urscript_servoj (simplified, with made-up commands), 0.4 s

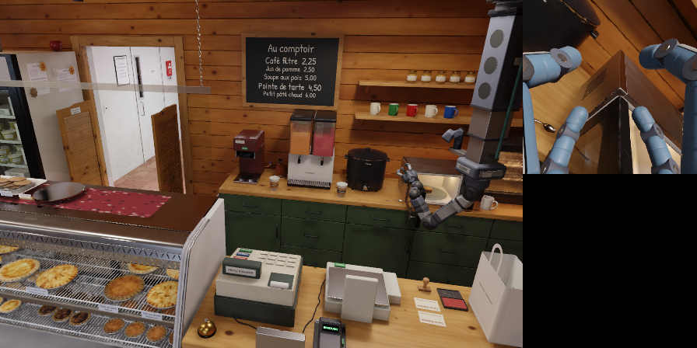R joints -30 28 120 56 -38 45, 576 72 1252, 98 -19 4, -19 -98 0, 70, tips 0 -43 147, 44 0 147, 0 43 147, -43 0 147. Torso joints 416. Base. Camera -1589 1375 2126, 92 -11 -37, -12 -99 1
servoj([-0.5220, 0.4941, 2.0875, 0.9803, -0.6670, 0.7867])
rq_move(137)
set_thumb([0.000, -0.043, 0.147])
set_index([0.044, 0.000, 0.147])
set_middle([0.000, 0.043, 0.147])
set_ring([-0.043, 0.000, 0.147])
set_torso([0.416])
set_base([0.000, 0.000, 0.0000])

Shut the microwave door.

servoj([-0.5752, 0.5792, 1.5595, 1.1079, -0.2073, 1.0712])
rq_move(135)
set_thumb([0.000, -0.043, 0.146])
